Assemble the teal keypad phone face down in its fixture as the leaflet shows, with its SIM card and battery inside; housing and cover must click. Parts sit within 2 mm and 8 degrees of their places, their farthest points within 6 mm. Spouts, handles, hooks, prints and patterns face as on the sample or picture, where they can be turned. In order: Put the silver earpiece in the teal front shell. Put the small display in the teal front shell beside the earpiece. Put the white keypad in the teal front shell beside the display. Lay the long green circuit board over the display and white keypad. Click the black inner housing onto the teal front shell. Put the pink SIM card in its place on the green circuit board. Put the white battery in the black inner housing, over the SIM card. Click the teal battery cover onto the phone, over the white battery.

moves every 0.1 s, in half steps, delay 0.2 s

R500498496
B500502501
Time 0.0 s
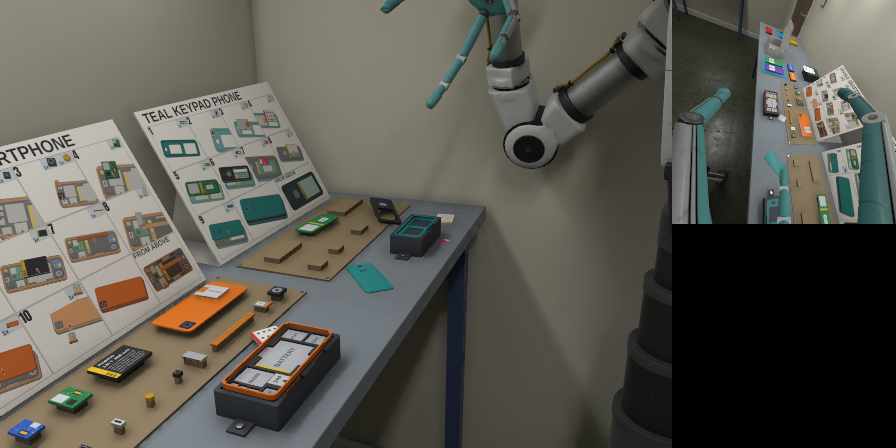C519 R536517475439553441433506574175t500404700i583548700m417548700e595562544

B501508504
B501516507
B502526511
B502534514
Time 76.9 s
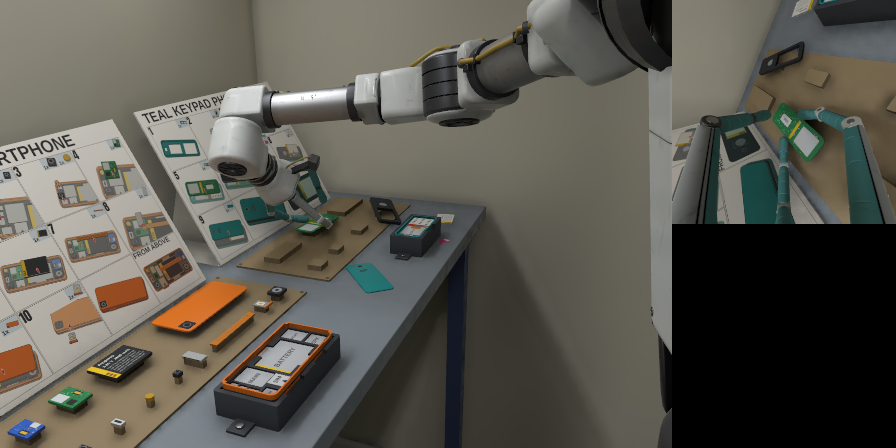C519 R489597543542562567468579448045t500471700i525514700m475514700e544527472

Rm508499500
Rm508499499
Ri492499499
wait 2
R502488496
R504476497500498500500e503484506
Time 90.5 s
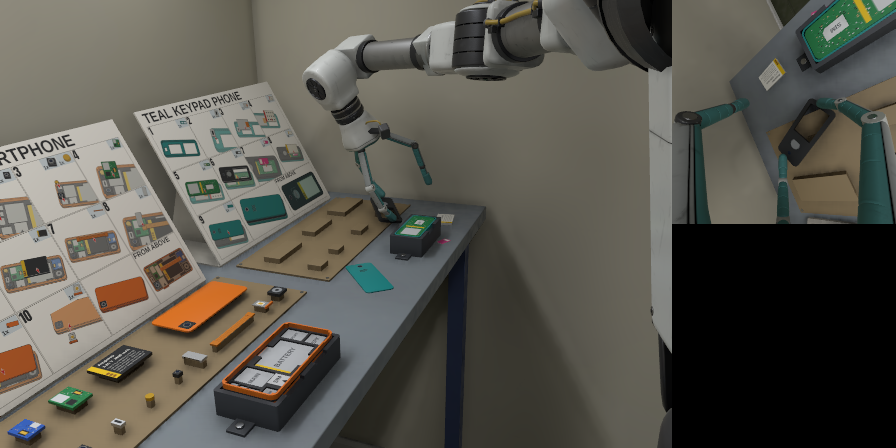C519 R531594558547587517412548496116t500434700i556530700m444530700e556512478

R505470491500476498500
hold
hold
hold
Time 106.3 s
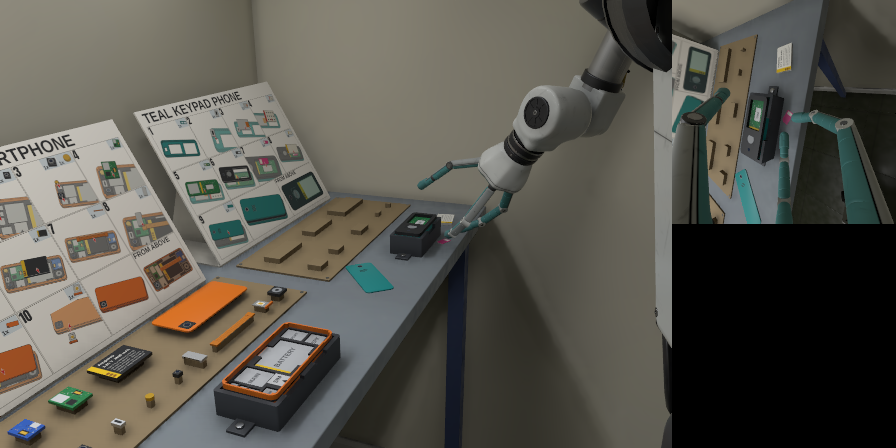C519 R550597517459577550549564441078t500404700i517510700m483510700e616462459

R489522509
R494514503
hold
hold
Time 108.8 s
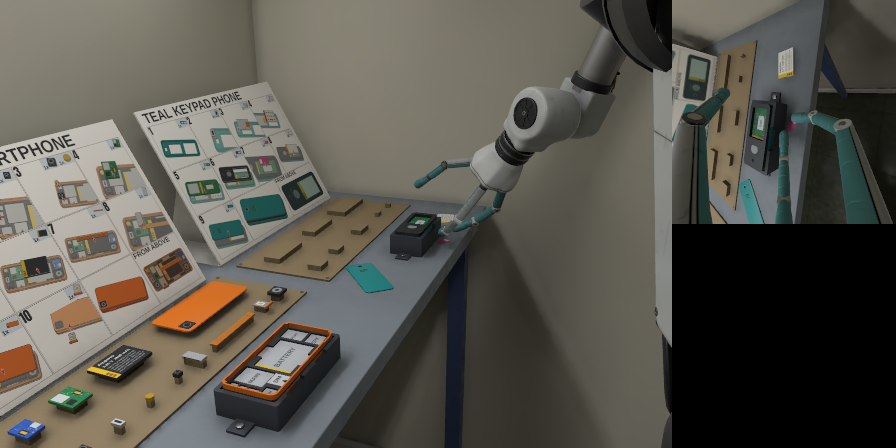C519 R550595520463577552544564437077t500404700i517510701m484509701e612458460

hold
hold
hold
hold
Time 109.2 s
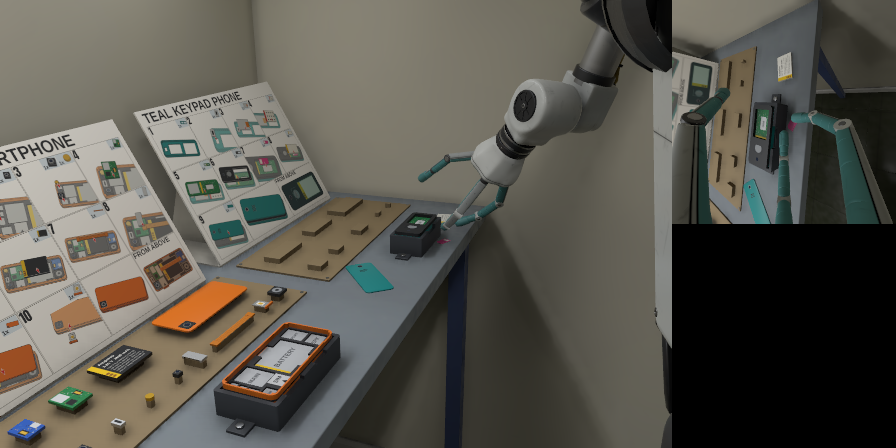C519 R550594519464576553543564437077t500404700i517510701m484509701e612457460

R500498498
hold
R502498498
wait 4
R494500501500498500500
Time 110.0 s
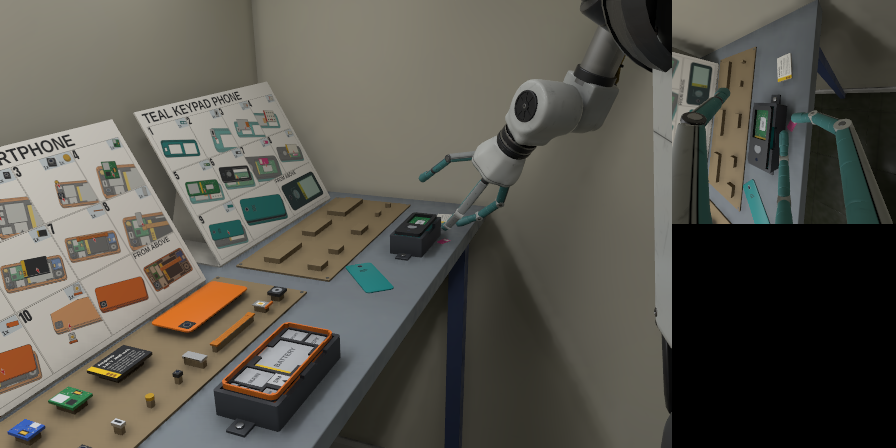C519 R551594520464576553543564437077t500404700i517510701m484509701e612457459

R488506502500494500500
R483518506500486500500
R483530506500480500500
R487536506500482500500
R492534503500486500500
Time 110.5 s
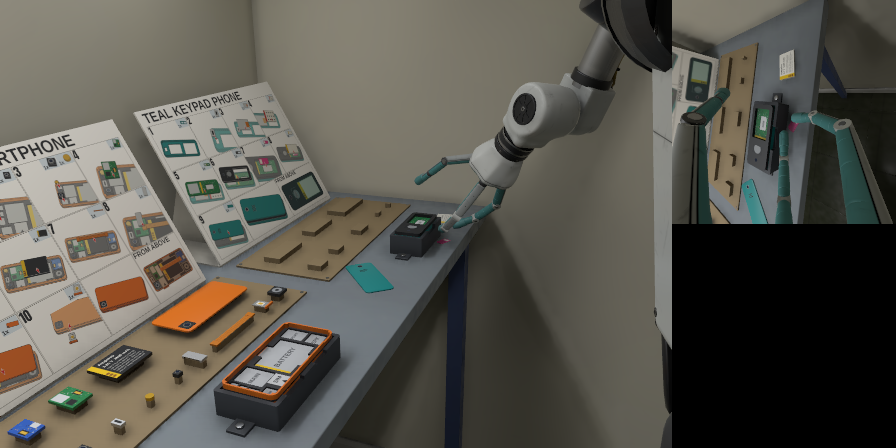C519 R549596520461577551546564439077t500404700i517510701m484509701e613459460

R496524500
R496512498
R499504496
Rm501501500
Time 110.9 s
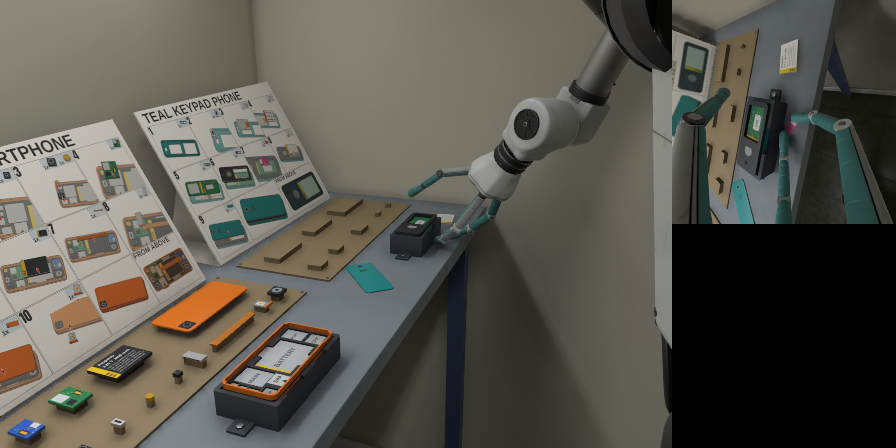C519 R547601521457576548550565442076t500404700i516509700m484509701e617467461

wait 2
Ri497500501m504500501
hold
Ri497501501m503501501
Ri499502501m500503501
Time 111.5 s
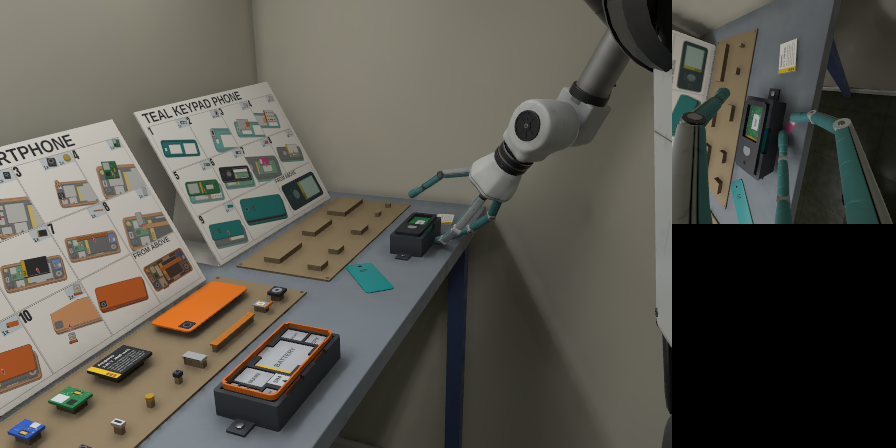C519 R548602521457576548550564442074t500404700i515507701m485507701e617468461

hold
Ri500503500m499503500
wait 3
R496496498
R496492498
R496488498
R501484494m501501500
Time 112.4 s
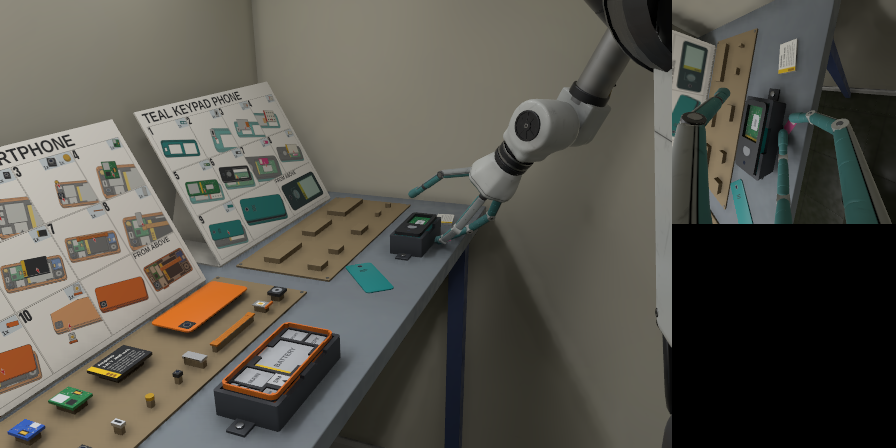C519 R548601521457576548550564442073t500404700i515508701m485507701e617468461

R509466489500504500500m501500500
R518452486500508500500
R518456488
hold
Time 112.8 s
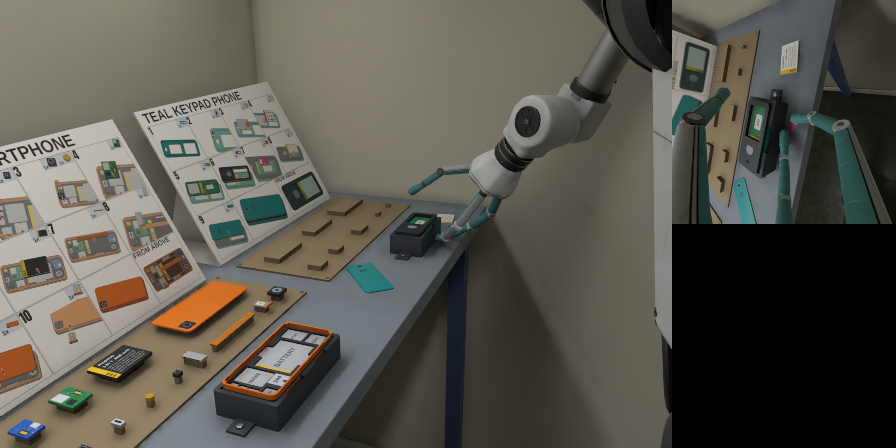C519 R548598521458577548550564442074t500404700i515510701m486509701e618464459

hold
R498496498
hold
hold
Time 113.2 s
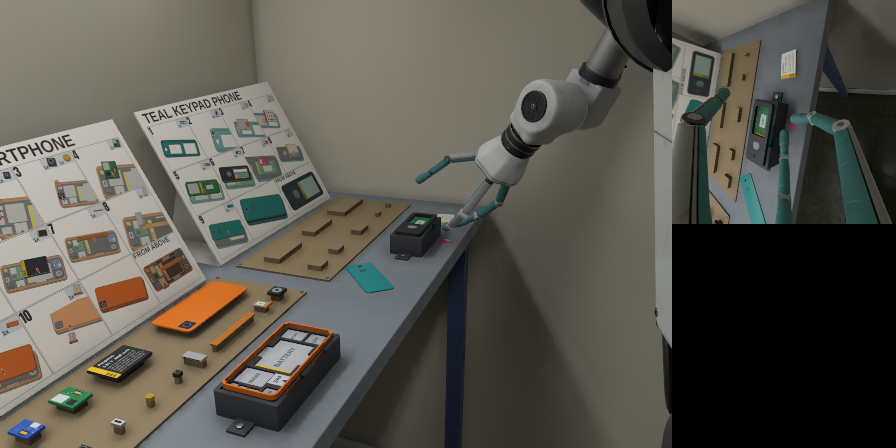C519 R550594520459577549548564440074t500404700i515510701m486509701e619461457

Ri503501499m497501499
hold
hold
Rm499500499
Rm499500499
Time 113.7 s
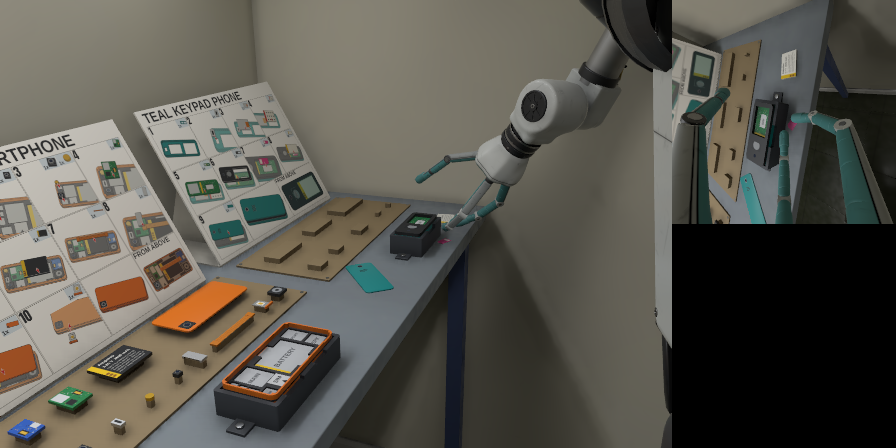C519 R550594520459577549548564441078t500404700i517510700m484510700e619461457

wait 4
R492516501
R485532504500498500500
R483540506
R485534504
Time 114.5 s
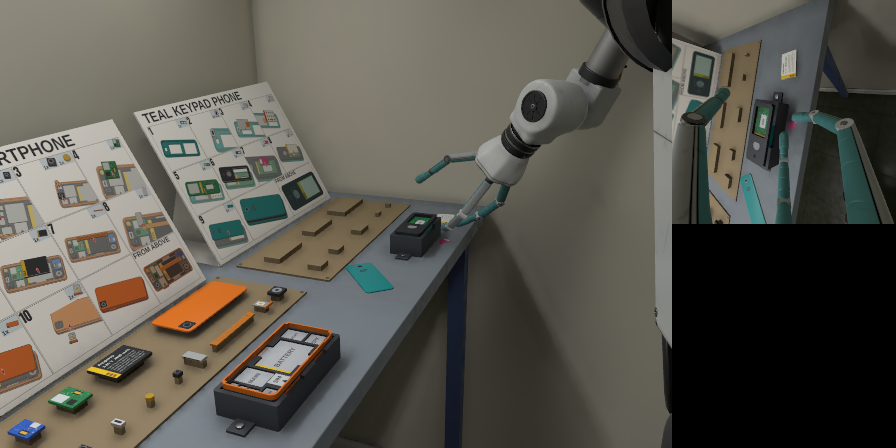C519 R550594520459577549548564441078t500404700i518511700m483510699e618461457

R492522501
R496512498
hold
hold
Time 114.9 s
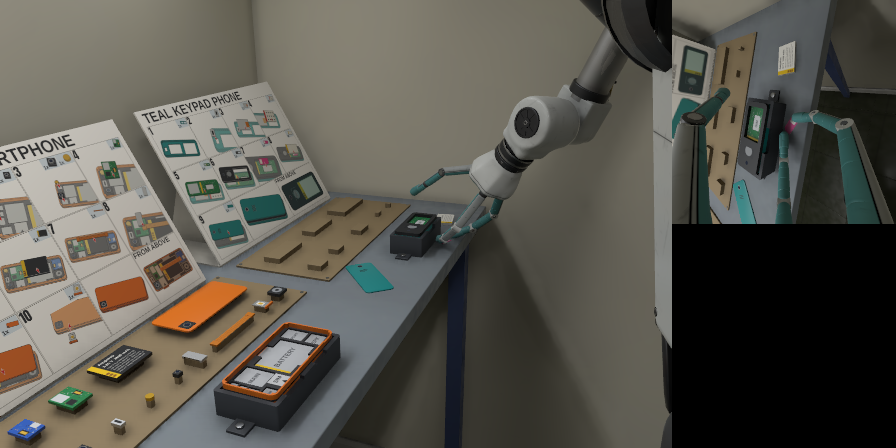C519 R548601521458577549549564441078t500404700i518511700m483510699e616466461

R498500498i499502500
Ri499503500m500502501
Ri499504500m501502501
Ri499505500m501503501
Ri496501501m504500501
Rm504500501
Rm503501501
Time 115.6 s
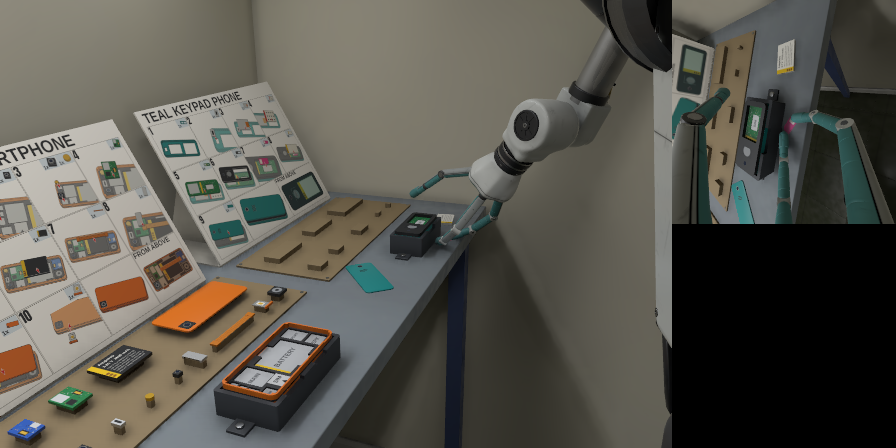C519 R548601521458577549549564441077t500404700i517510699m483509700e616467462

Ri500502501m500502501
Ri501503501m499503501
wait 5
Ri497498501m504498500
hold
hold
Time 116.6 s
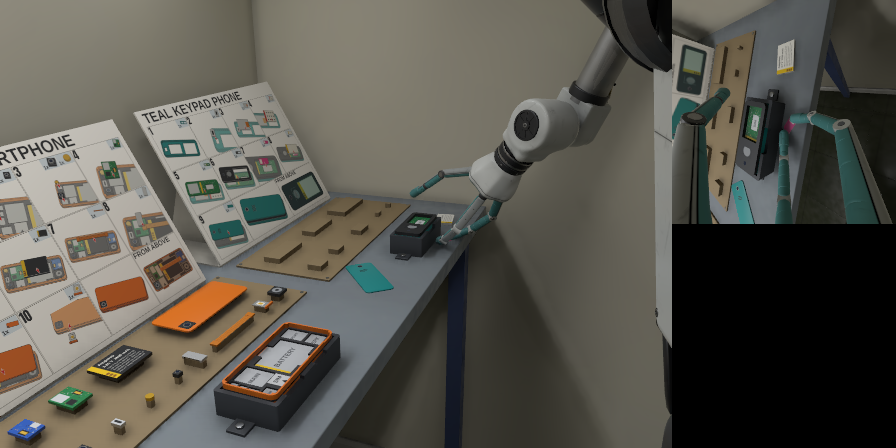C519 R548601521458577549549564441074t500404700i515509700m485508701e616467462

Ri498501500m503500500
Ri498502500
hold
hold
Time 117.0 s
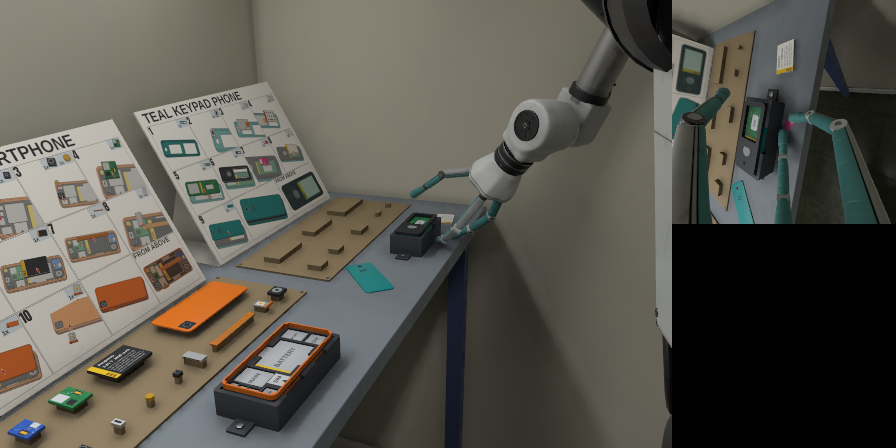C519 R548601521458577549549564441073t500404700i515506701m486507701e616467462

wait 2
R498494500i498503500
R498490500m502501500
R500482498
R503476494i498500500m503499499
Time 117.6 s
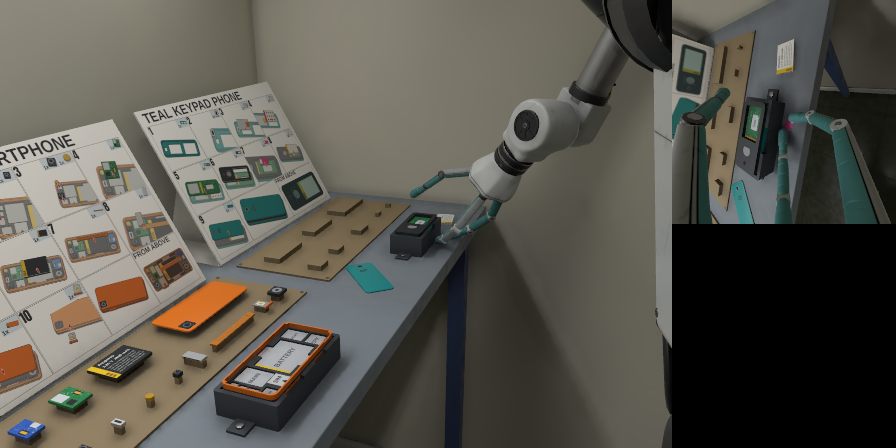C519 R548601521458577549549564441073t500404700i515507701m486507702e616467462

R507468491
R511462489
R509470491
R505480495502498500500
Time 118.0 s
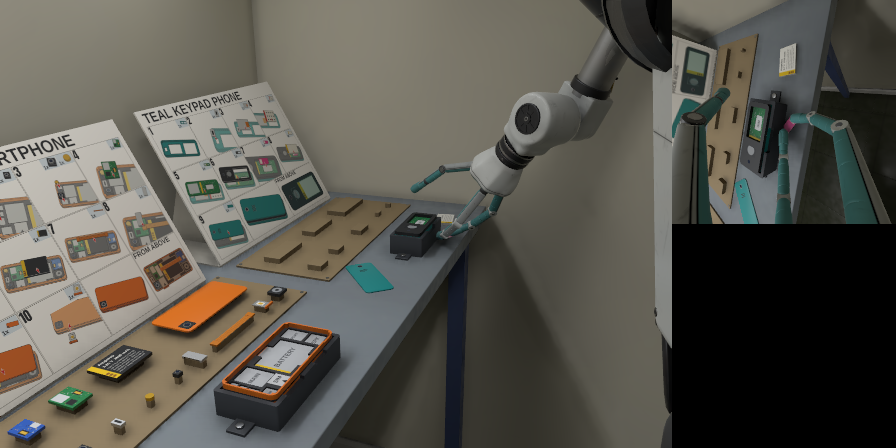C519 R549598521458577549549564441074t500404700i515509702m486507702e617464460

hold
hold
hold
R499488496500504500500
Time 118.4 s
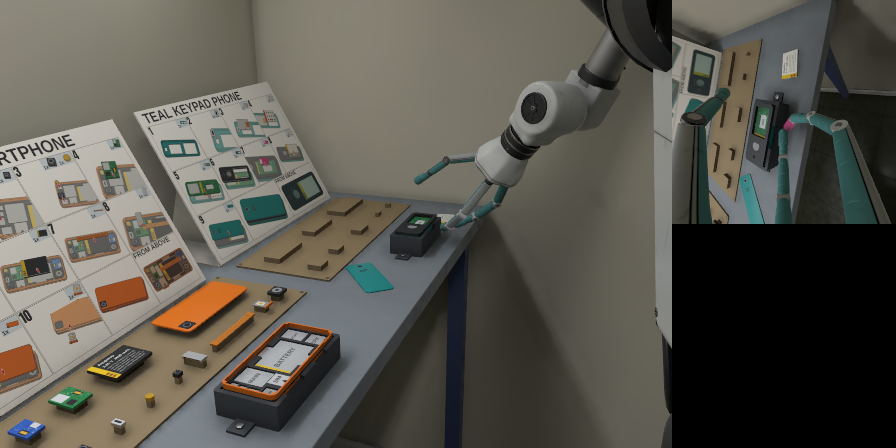C519 R550595520458576549549565442074t500404700i515509702m486507701e619462457

R497480496500510500500e485484504
R491472495500524500500e452464514
R486472496500542500500e427458523
R484476496500556500500e403458530
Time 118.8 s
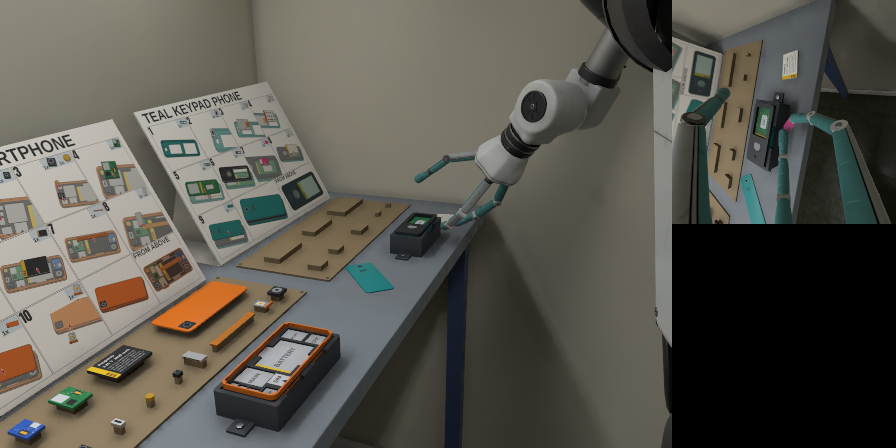C519 R550594520459576550548565441074t500404700i515509702m486507701e618460457

R484480498500568500500e391466535
R484482500500576498500e391478535
R482486500500580498500
R480488499500582498500
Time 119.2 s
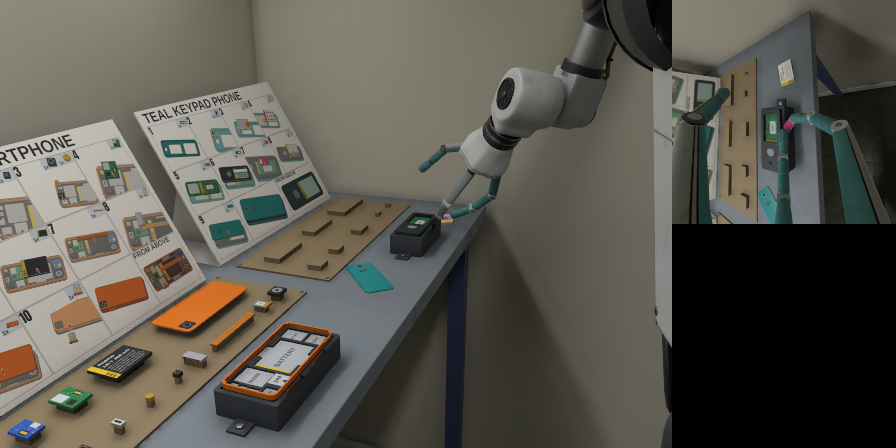C519 R548589521474577559530564429073t500403700i515509702m486507701e604452461

R480490501500582498500
R480492501500582500500
R479494503500582500500
R479496503500582500500
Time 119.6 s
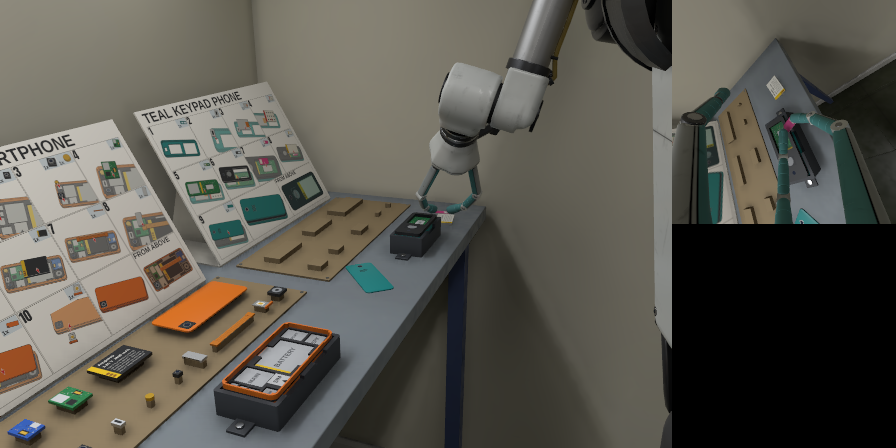C519 R546587522507577564491564424073t500403700i515509702m486507701e586452467

R479496505500582500500e479596542
R479496505500582500500
R479496507500582500500
R479496507500582500500
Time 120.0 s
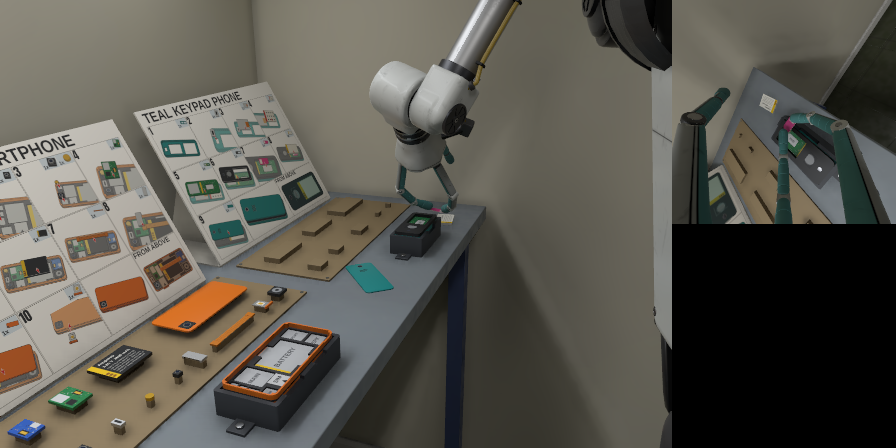C519 R545587523532577556461564434073t500403700i515509702m486507701e582461472

R481498510500582500500
R482498512500582500500
R484498512500582500500
R487500510498576498500e462668499
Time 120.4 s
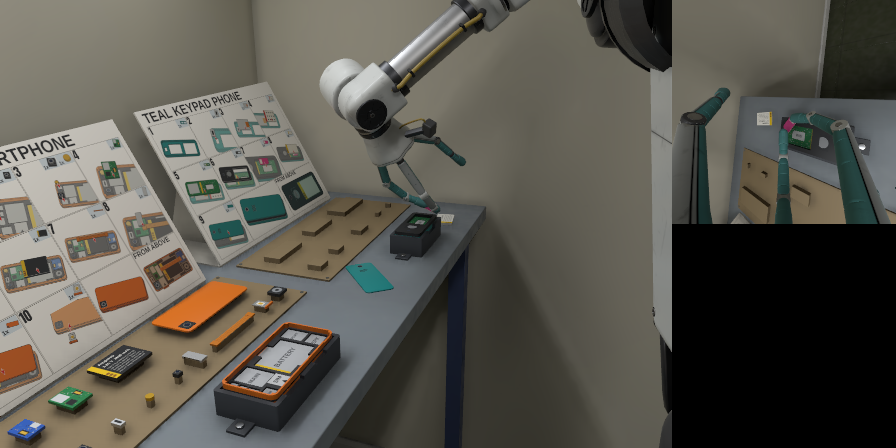C519 R542586523553577535434564460073t500403700i515509702m486507701e580482478

R491500507498564498500e454632494
R491500505500552498500e446580495
R491498505502544498500e446536497
R491500505502542500500e446512499
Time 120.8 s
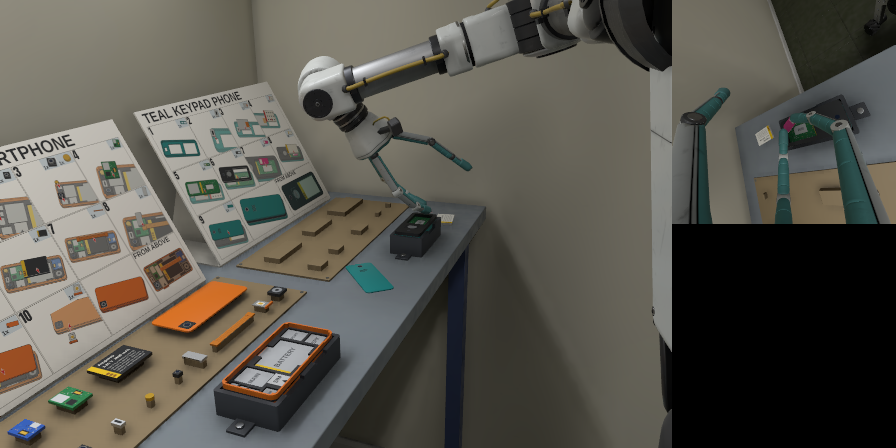C519 R540587524563577504423563494073t500403700i515509702m486507701e573510479

R491500507502546500500e436506500
R491502509502550500500e430506497
R491502511502550500500e424508495
R493504509502544500500e431510491
